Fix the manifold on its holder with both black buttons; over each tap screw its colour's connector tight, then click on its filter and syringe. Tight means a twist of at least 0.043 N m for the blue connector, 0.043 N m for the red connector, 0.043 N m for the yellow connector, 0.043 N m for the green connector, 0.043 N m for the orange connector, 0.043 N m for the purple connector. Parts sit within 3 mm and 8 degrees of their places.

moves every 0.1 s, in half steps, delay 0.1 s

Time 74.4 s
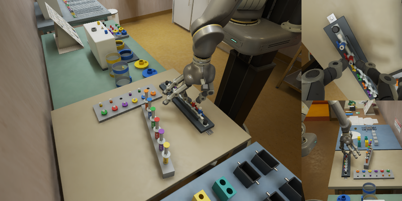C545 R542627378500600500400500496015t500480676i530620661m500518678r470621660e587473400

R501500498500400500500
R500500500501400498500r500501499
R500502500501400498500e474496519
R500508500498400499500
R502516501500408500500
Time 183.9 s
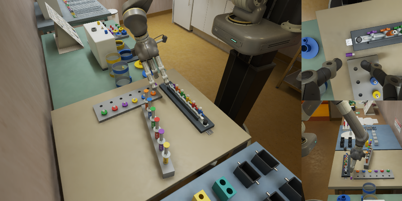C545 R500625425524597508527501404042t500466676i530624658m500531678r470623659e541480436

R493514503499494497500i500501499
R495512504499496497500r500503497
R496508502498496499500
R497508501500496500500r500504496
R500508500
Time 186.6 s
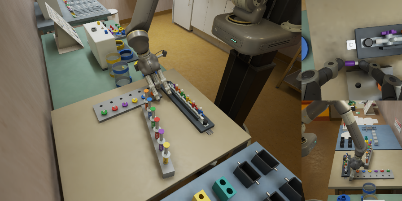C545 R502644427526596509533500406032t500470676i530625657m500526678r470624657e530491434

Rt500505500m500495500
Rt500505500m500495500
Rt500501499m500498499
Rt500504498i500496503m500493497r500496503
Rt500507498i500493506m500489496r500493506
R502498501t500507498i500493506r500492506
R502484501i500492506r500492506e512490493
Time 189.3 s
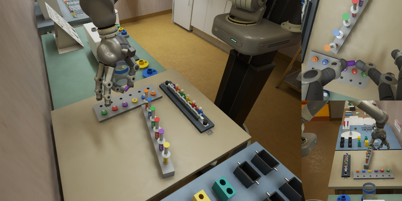C545 R473601368514598483425500434017t500478675i530596676m500518677r470595676e542487416

R463570428494542498500e473564454
R470592447496534499500e474568459
R482602462496522499500e472566470
R489598481496512499500
R492586490496506502500
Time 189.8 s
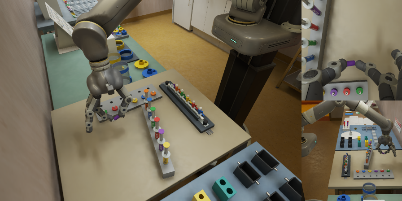C545 R464623349510596475406501465017t500478675i530596676m500518677r470595676e533508404

R497572498
R500558500499502502500
R499542502
R499528502t500503500i500499501m500492497
R501514503t500501500i500503499m500495498r500503498
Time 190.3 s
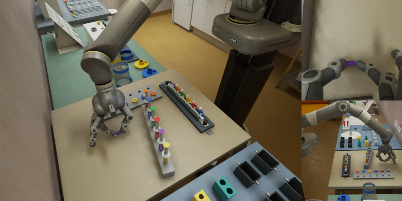C545 R463640348509596474406500467017t500478675i530595676m500518677r470595676e529517402

Ri500507497r500507496
Ri500508496r500509496
R500500500i500507496r500508496
hold
R500502500i500504498m500496498r500503498
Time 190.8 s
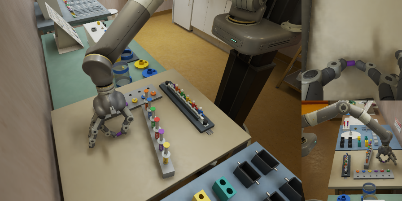C545 R463641348509596474406500467018t500477675i530604672m500518677r470605672e529517402

R500506500
R500506500
R500506500
R500506500
R500508500
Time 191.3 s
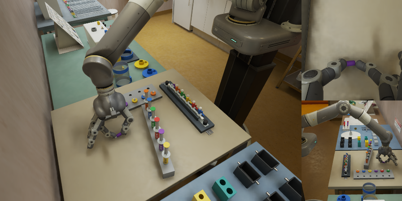C545 R463642348509596474406500467019t500477675i530607670m500519677r470607670e529518402

R500508500
R500506500
hold
Rt500503500i500499500m500494499
Ri500498501m500493498r500497501
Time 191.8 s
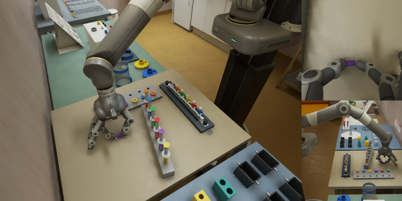C545 R463643348509596474406500467019t500477675i530607670m500518677r470607670e529519402

Rt500504499i500496502m500492498r500494503
Ri500496502m500494498r500496502
Rt500501499i500499500m500498499r500501500
Rt500499500i500503499m500501500r500504498
Rt500497500m500502500
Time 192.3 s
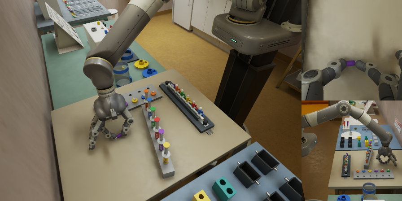C545 R463643348509596474406500467018t500477676i530603672m500518677r470603672e529519402

Rt500496500i500502499m500504500
Rt500495500m500505500
Rt500490500i500509494m500515501r500509494
Ri500514490m500517501r500513491
Ri500514490m500512501r500513490
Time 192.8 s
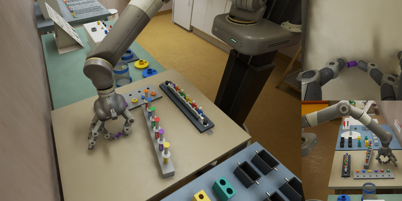C545 R463644348509596474406500467031t500470676i530608670m500525677r470608669e528519402

Ri500510492m500504500r500510492
Ri500506495m500499500r500507495
Rt500499500
R501498503i500502498r500502499
R499488504
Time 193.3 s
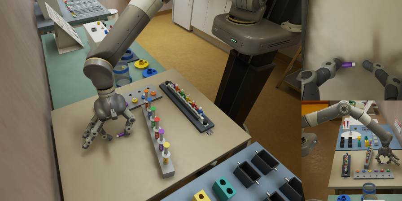C545 R463644348509596474406500467047t500464676i530623658m500535678r470624657e529519402

R498478506
R498476506i500502498
R498476506i500503497
R497474508
R497476508
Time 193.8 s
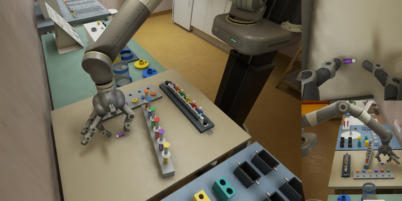C545 R463639350509596474406500467047t500464676i530622659m500534678r470624657e529515403

R499486504
hold
hold
hold
hold
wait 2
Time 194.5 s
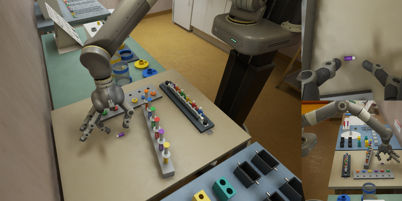C545 R463635351509596474406500467047t500464676i530622659m500534678r470624657e530513404

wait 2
Rt500493503m500506503
Rt500475506m500524505
Rt500458504m500539503
Rt500454498m500544498
Rt500468496m500534495
hold
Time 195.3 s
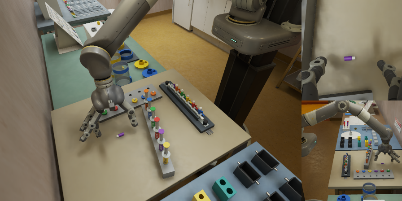C545 R463635351509596474406500467141t500418679i530622659m500583680r470624657e530513404

Rt500489497
hold
Rt500499498i500502498m500497500
R500498500500496500500t500510499m500488500
R500496500501492503500m500488500
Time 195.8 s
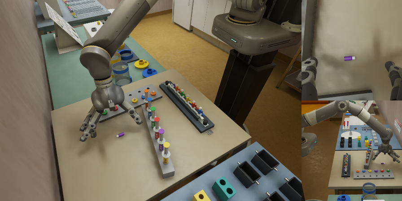C545 R463635351509596474406500466149t500413677i530621660m500585679r470624657e530513404

R500494500501492503500t500510499i500503497m500489500
R501494498501492503500t500508499m500489499
R500496500501488503500t500507500m500489500
R501496498501484506500t500507500m500489500
R503496499501484506500t500507500m500488500
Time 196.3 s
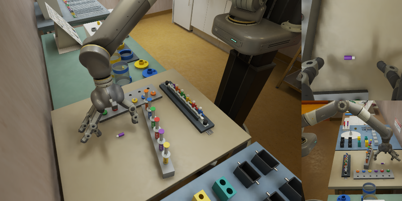C545 R463634351509597475410497457120t500425676i530621661m500568678r470624657e530512404

R503496499501482506500t500507500m500488500
R501498498501480506500t500508500m500488500
R500498500503478507500t500508499m500488500
R503498499503476507500t500509499m500488495
R503498499503472507500t500509500m500488490
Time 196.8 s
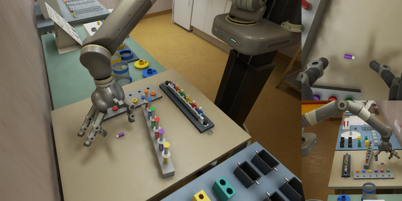C545 R463633350507598479422493438088t500437676i530621661m500547677r470624657e531511404

R501498498503472507500t500510500m500487483
R501498498503472507500t500510500m500489487
R502498497503470507500t500510500m500489492
R501498498503470507500t500511493m500491498
R503500499503470507500t500512488m500495499
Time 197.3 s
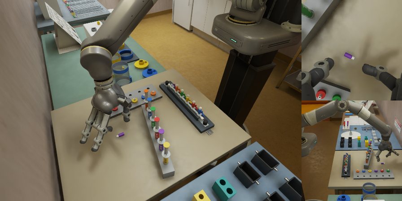C545 R464633350506598483441490420058t500449676i530621661m500530660r470624657e531511404

R503500499503470507500t500512485m500497500
R504498498503470507500t500512487
R503498499504470505500t500510492
R503500499504470505500t500507497
R501502498504470505500t500505500
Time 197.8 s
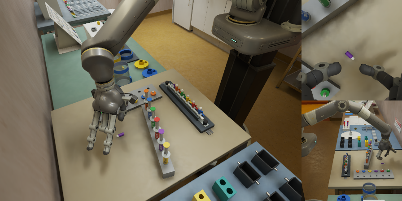C545 R464633350505599488471490405034t500469657i530621661m500526660r470624657e531511404

R502500497504470505500t500495504i500503497m500495498r500499500e508502491
R502500497504472505500t500502501i500505496m500499500r500500499
R501500498504472505500i500503497r500501499
R500500500504472505500i500505496m500502501
R503500499503474502500t500503499i500505496
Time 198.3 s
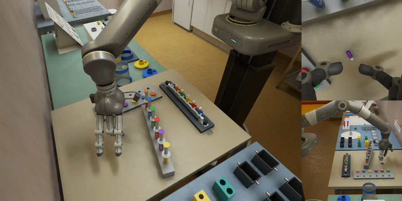C545 R465633349503600493497493400031t500470659i530621660m500524660r470625657e532512402

R503500499503474502500
R503500499503476502500i500502498
R503502499503480502500
R501502498503482502500
R501502498503480502500
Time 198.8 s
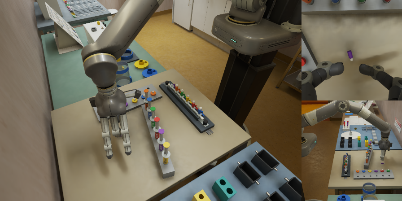C545 R465633349502600497521496402030t500472658i530625657m500525660r470625657e532513401

R500500500503482502500
R500500500502484501500
R501500498502486501500
R500502500502488501500
R501502498502488501500
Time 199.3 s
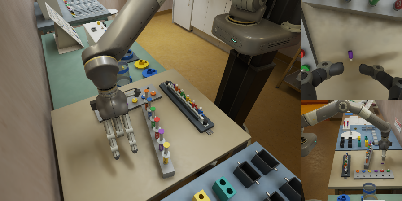C545 R466634349501600499535499406030t500472658i530625657m500525660r470625657e532513401

R502500501502490501500
R502500501502492501500
R500502500500492500500
R501504498500494500500
R500502500502496501500
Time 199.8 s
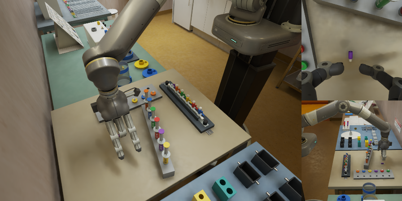C545 R466634349500600500544500410030t500472658i530625657m500525660r470625657e532514401

hold
R500500500500498500500
hold
hold
R500514500
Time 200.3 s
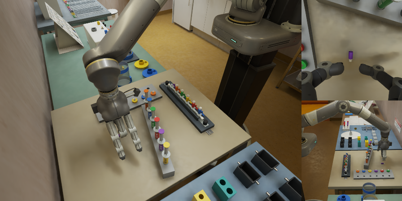C545 R466635349500600501545500411030t500472658i530625657m500525660r470625657e532514401

R500528500
R499542502
R501546503498500499500
R502542501
R500536500
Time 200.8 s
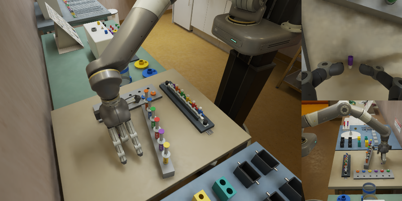C545 R466644349501600500545500411030t500472658i530625657m500525660r470625657e530519400

R500526500
R500518500
R500508500
hold
hold
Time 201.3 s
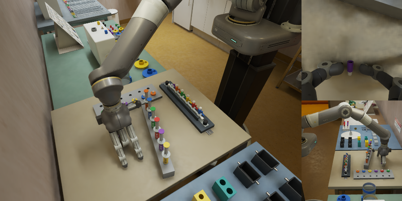C545 R466649349500600500545500411030t500472658i530625657m500525660r470625657e529524399

Rt500504500m500496500
Rt500505500m500495500
Rm500495500
Rt500504500m500495500
Rt500503500m500495500
Rt500503500m500495500
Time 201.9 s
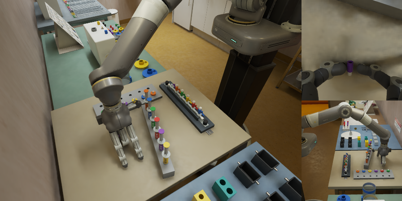C545 R466649349500600500545500411020t500477658i530625657m500520660r470625657e529523399

Rt500504500m500495500
Rt500504500m500495500
Rt500504500m500495500
Rt500504500m500495500
Rt500501498i500499501m500498498r500499501
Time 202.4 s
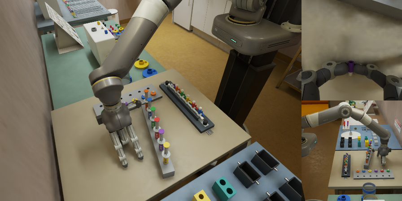C545 R466649349500600500545500411008t500481659i530625657m500513661r470625657e529523399

Rt500502497i500495504m500495496r500494505
R500498500t500503497i500493506m500493495r500493506
R499482502i500492506r500492506
R499464502t500505498i500492506m500493497r500492506
R500440500i500492506r500492506
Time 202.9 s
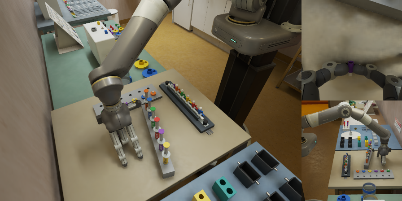C545 R466647349500600500545500411007t500482657i530617663m500512659r470617663e529521400

R502422501499500502500i500492505m500493497r500492505
R502402504496498502500i500492505r500492505
R502388508492496504500i500492505m500492496r500492505
R503380514485492509500i500492505r500492505
R506386520476490511500i500492505r500492505e536396569
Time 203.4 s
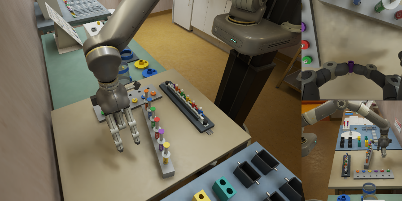C545 R466625350498600496547498412006t500482658i530606670m500512660r470606670e534505405

R508410532467486517500i500493504r500493504
R512442537464484522500
R515472536468486520500
R515492532475488517500e504466577
R514502526477490516500e496482576
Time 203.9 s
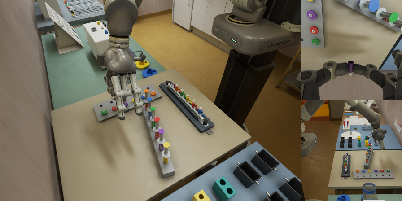C545 R469603357483593467559483421006t500482658i530597676m500512660r470597676e542481429

R516502527478490515500e487492585
R516502530481492514500e483500587
R517502528482494512500
R520504525482492512500
R519502526484492513500
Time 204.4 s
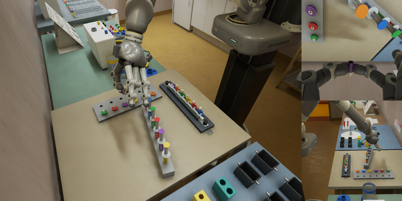C545 R474604365473581448569479431006t500482658i530597676m500512660r470597676e538480457

R522502531483494515500
R527502532483494515500
R529502533481492514500
R529502533481492514500e488562614
R536504543479494517500e499570619
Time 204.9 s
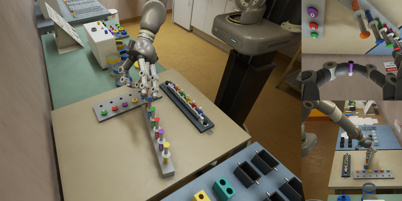C545 R481604373466567434577479439006t500482658i530597676m500512660r470597676e534491487

R551506553476492522500e510586634
R560504561474492526500e524596638
R565506564474492526500e539604633
R568510564474494526500
R566510560476494525500
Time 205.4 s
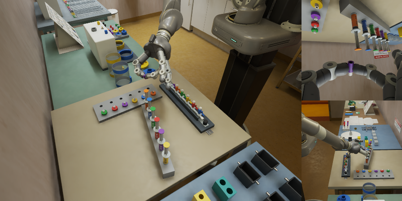C545 R494604387459545421584484448006t500482658i530597676m500512660r470597676e540510516

R555512551481496518500
R546518540486496515500
R540520534487496513500e586606566
R539518535488498511500e591592555
R540526538490498512500e570562532
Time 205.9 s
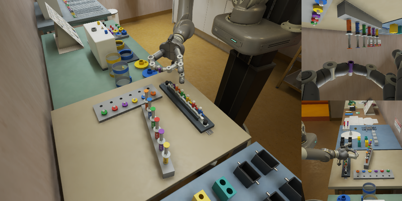C545 R508606400455522413588492453006t500482658i530597676m500512660r470597676e562541543

R541536536488498514500e536528514
R541542536487498513500e514514504
R540548534490498512500
R533560529491498511500
R523568523493498507500
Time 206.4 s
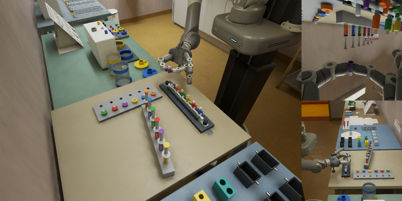C545 R520617412454505412589499454006t500482658i530597676m500512660r470597676e574555548

R514566512497498505500
R507552504
R498496499
hold
hold
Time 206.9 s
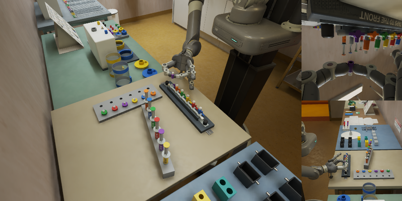C545 R523625414454503411589500454006t500482658i530597676m500512660r470597676e573559547

hold
hold
R500492500
R500484500
R500476500
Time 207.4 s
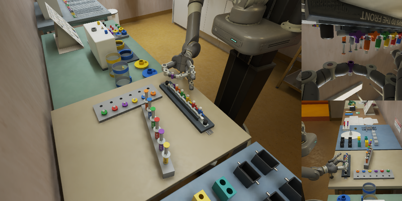C545 R523624414454501411589500454006t500482658i530597676m500512660r470597676e573558547

R500470500
R495468497499500497500
R488466490500502493500
R473466480504502483500
R459468468506502476500
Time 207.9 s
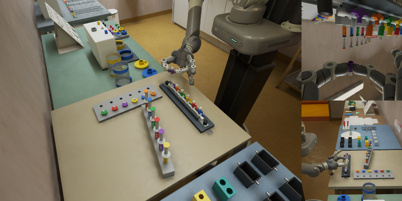C545 R521616413454502411589498454006t500482658i530597676m500512660r470597676e574552548

R453474462509502472500
R455482463509504472500
R456484464507504471500
R453488462508506469500e416426452
R448492459509508468500e400398430
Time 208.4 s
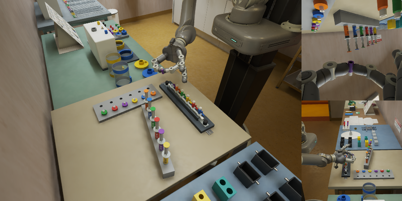C545 R509610403455520413585478451006t500482658i530597676m500512660r470597676e564544544

R446494455510508466500e410396419
R443492453512512463500e419392404
R437492449515516459500
R439496448516518458500
R443496448516518458500
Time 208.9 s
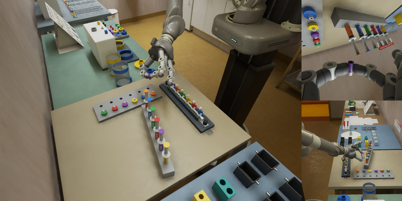C545 R492609389459547422565455439006t500482658i530597676m500512660r470597676e537510513

R447494453516520458500
R452494457516522460500
R459496461516524465500
R464496464516522468500
R469496470517522470500
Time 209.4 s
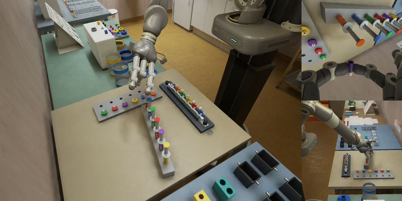C545 R479609378467569436534446423006t500482658i530597676m500512660r470597676e533491485

R474496474518522473500
R479496474516522475500
R482496476515524477500e523478396
R483498479517524478500e517490408
R483500479520526477500e512500412
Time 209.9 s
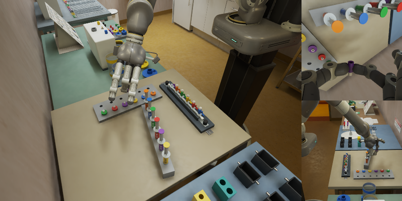C545 R473608370476585453502452412006t500482658i530597676m500512660r470597676e538479453

R484504477522530474500e506510411
R488512478524534475500e503520408
R493520478525534476500e499530411
R496536481526534479500e492546411
R495556482526534481500e483560412
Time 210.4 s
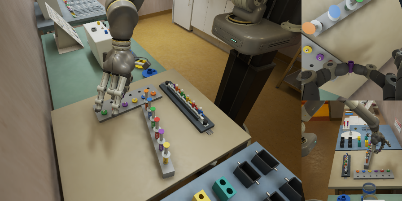C545 R469611364489597480463478410006t500482658i530597676m500512660r470597676e538486424

R495578485523530484500e476572420
R498592489519524489500e473580432
R500592493514516493500
R502582497507510497500
R500566500503504499500
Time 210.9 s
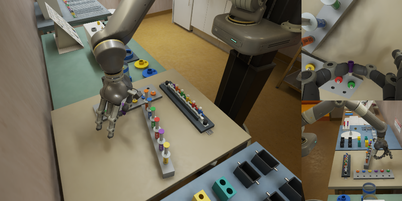C545 R468632361499600499442499419006t500482658i530597676m500512660r470597676e533503409

R500554500
R500540500500500500500
R502530501
R500514500
R500506500t500504498m500494497
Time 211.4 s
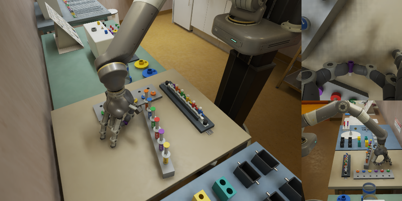C545 R468646361500600501440501420006t500482658i530597676m500512660r470597676e529513405

Rt500503499i500503498m500495498r500503498
Ri500506497r500506496
Ri500508496r500508495
R500504500
R500504500i500504497r500505497
